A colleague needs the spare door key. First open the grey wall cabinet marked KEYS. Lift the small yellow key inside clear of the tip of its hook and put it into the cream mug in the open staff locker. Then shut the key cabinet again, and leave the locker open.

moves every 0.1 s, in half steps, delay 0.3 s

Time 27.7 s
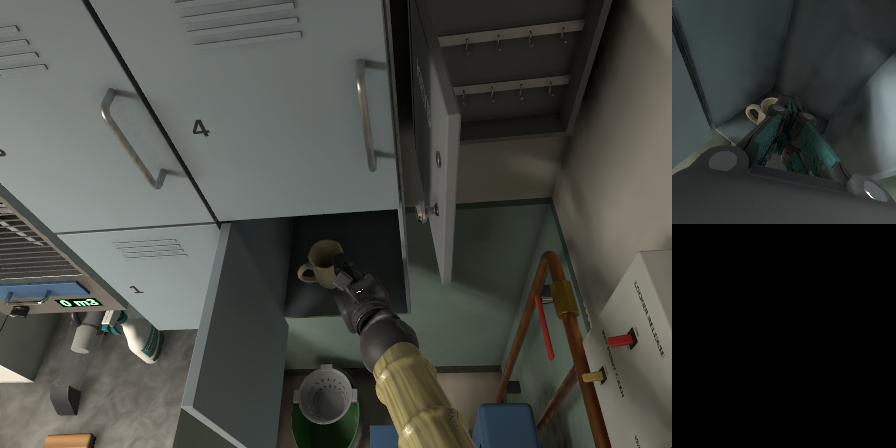C552 R473693368466537586593500537000e519622212

R509492485506504501500e479482485
R518480472511508503500e461468475
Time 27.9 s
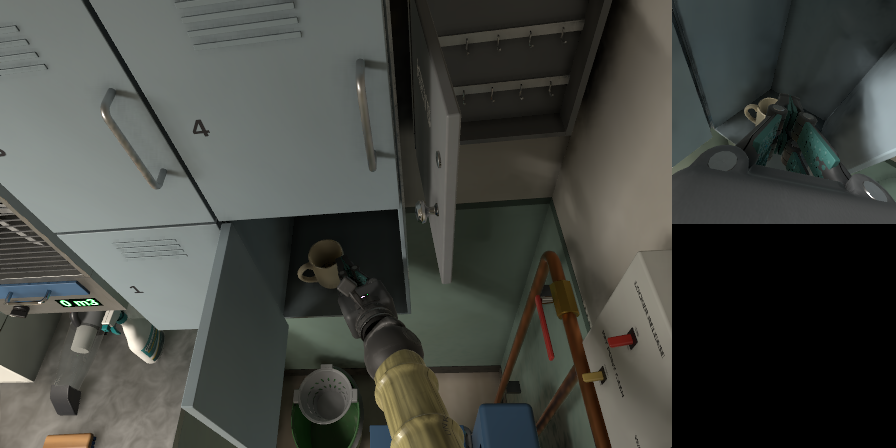C552 R475691366467535588593499536000e512616211

R534462453523514507500e433452464
R543446448531516509500e428452462
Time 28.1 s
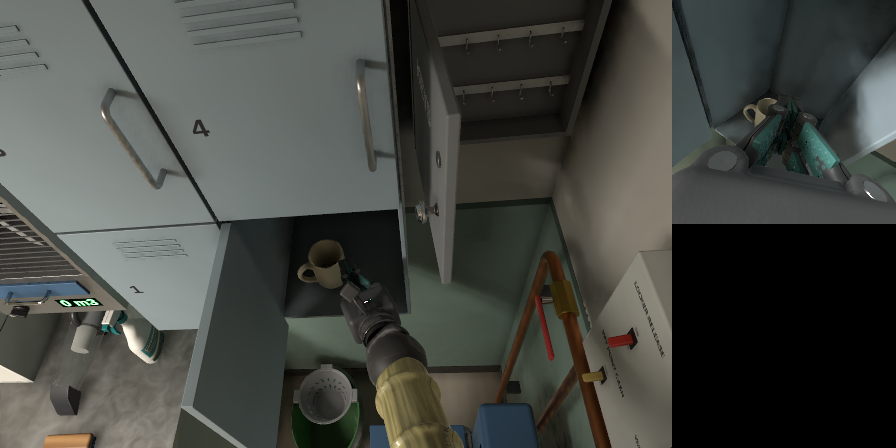C552 R476690364468532589594499534000e509614209

R543440464533518508500e441466473
R543444483533518508500e456480490
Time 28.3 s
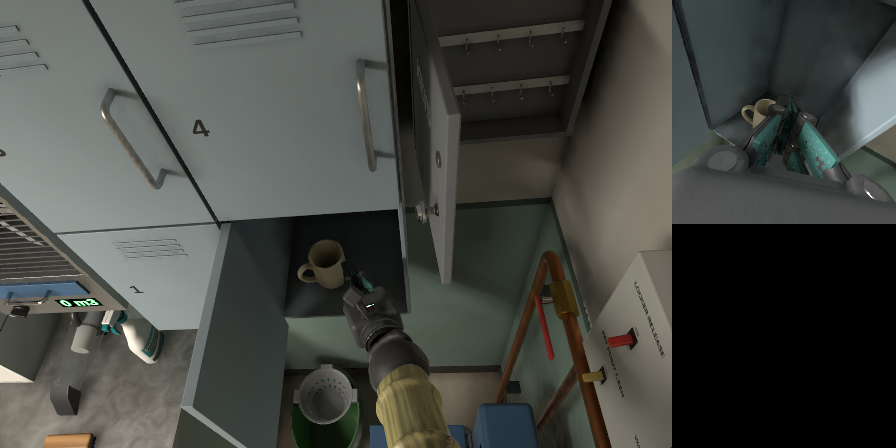C552 R478688361470529591595499532000e506611206

R543446497535518507500
R538446500532514506500
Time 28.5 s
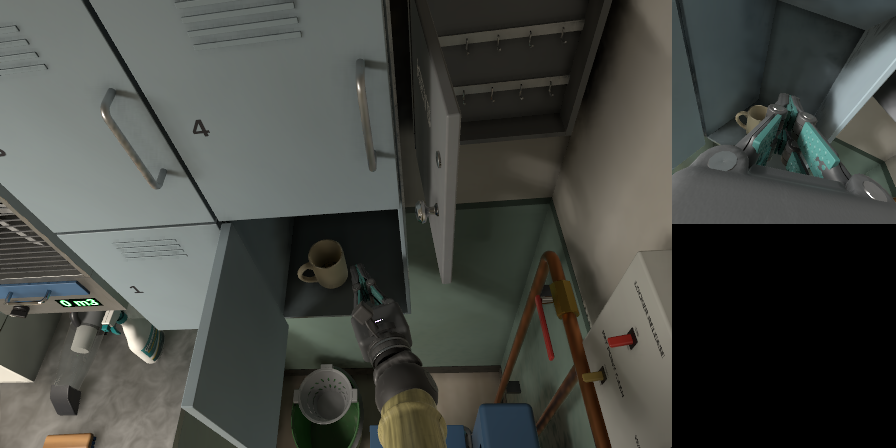C552 R483682355475517595597499526000e498605202

R532454502526512505500
R532464502518508503500
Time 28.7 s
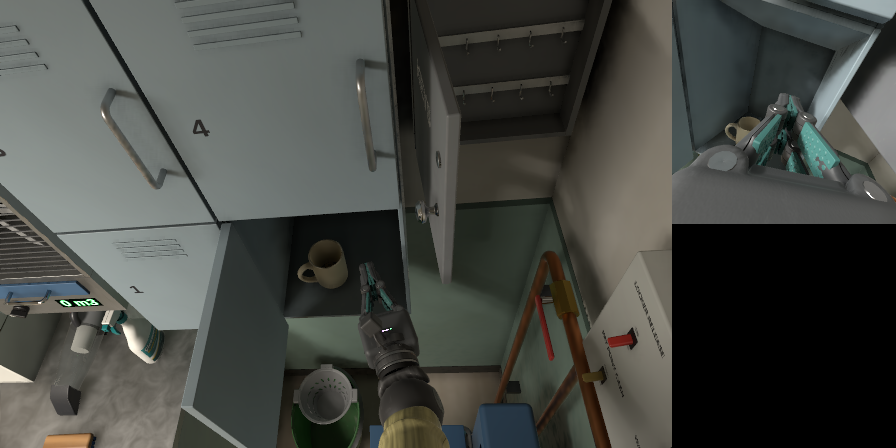C552 R488676353481505598598499519000e493603200

R535476507511504503500
R543484509506502501500
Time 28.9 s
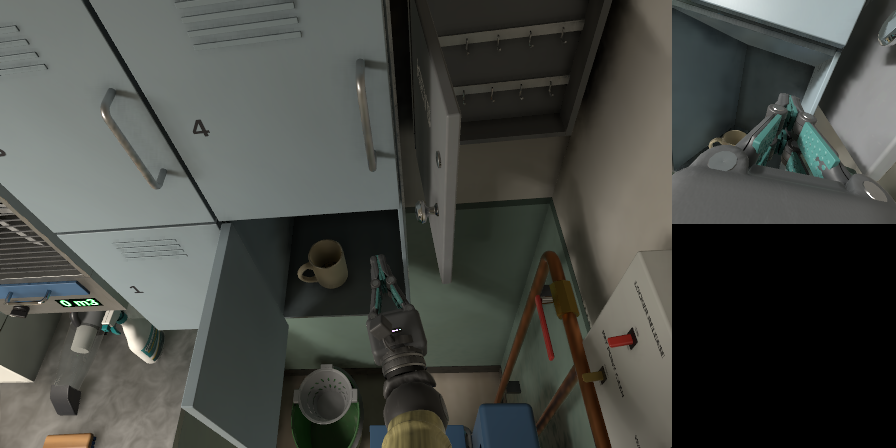C552 R492670353486492599599499514000e492603201

R551490506
R560492503500504500500
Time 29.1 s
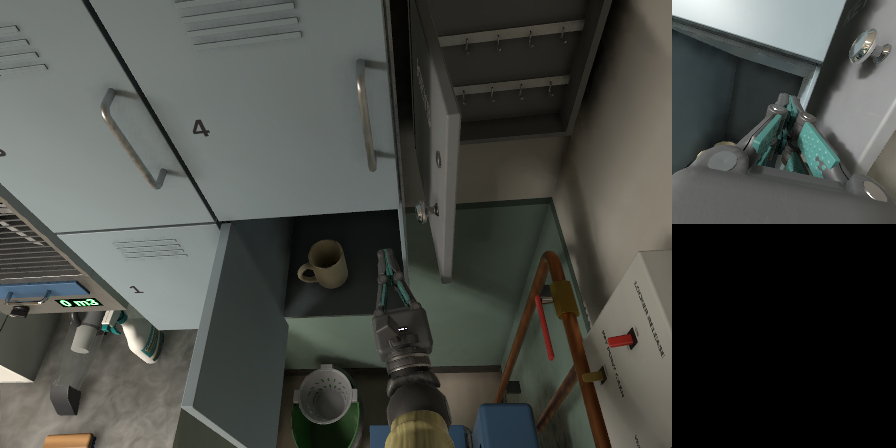C552 R495666353490485598599499510000e492603201

R569496502500508500500
R574500502500508500500
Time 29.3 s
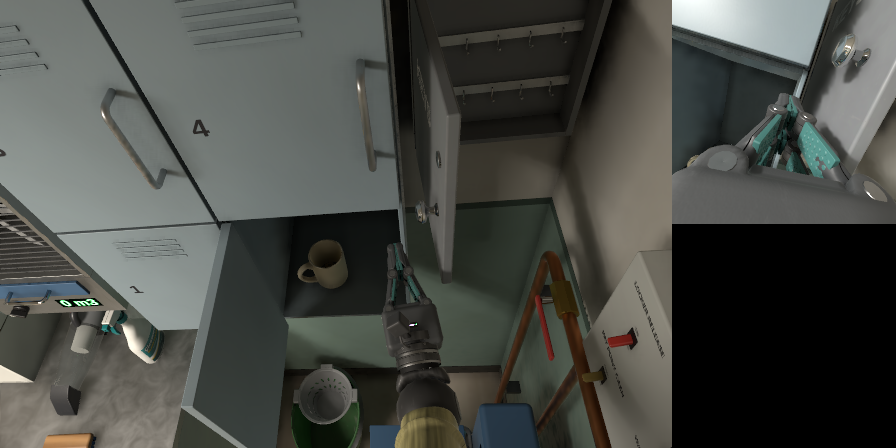C552 R500664354491483598600500510000e495604201

R577500502500508500500
R581500509500510500500
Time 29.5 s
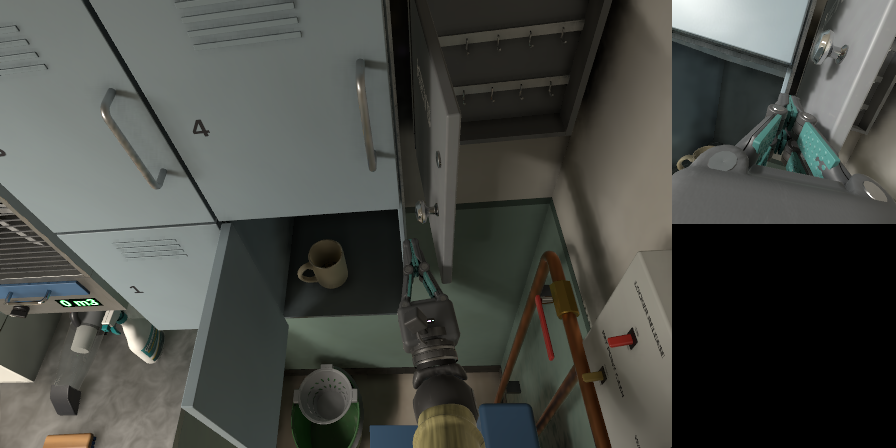C552 R507663354492483598600500508000e498605200

R583500520500514500500
R583500536500516500500
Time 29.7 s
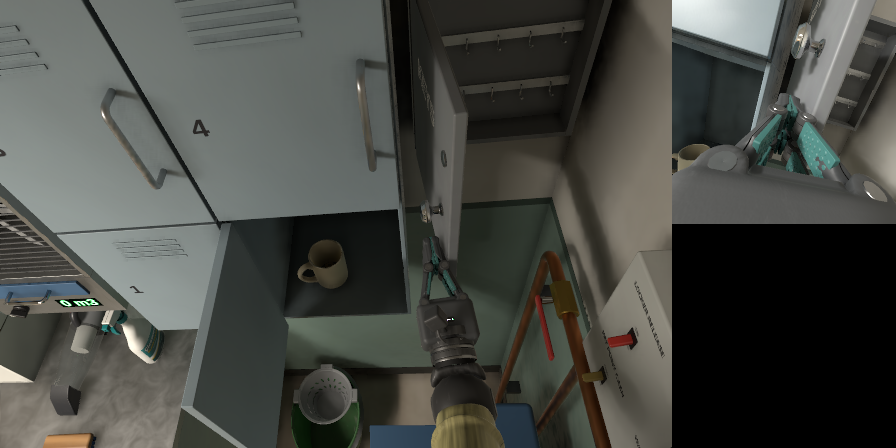C552 R515663354495483598600500505000e502606200

R582500553500516500500
R579502567500518500500e493526565
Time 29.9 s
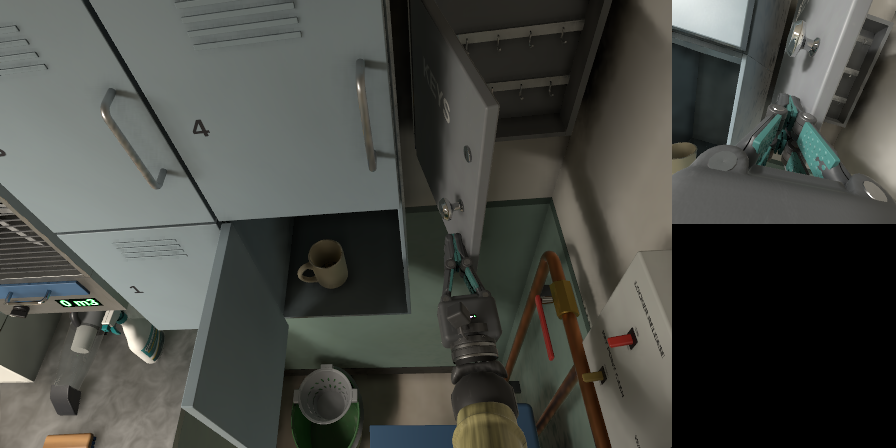C552 R523663355498483598600500502000e505608200

R575502576500520500500
R564500581500520500500
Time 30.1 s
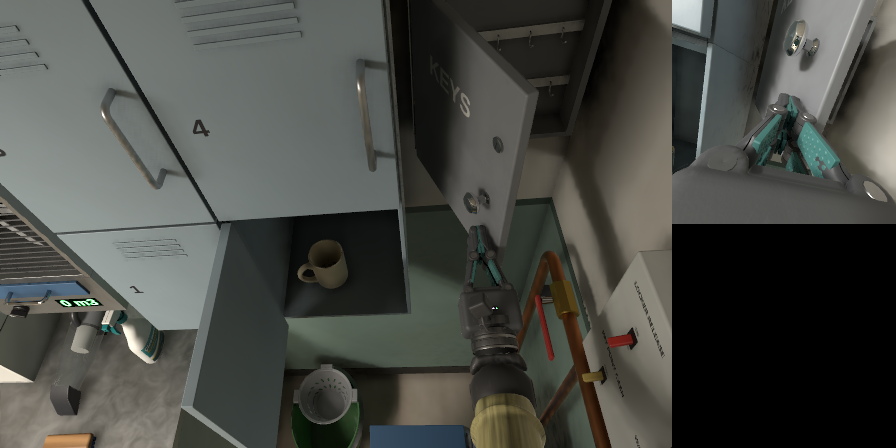C552 R533663358504483598600500496000e507610203

R554500584500518500500
R546500582500516500500
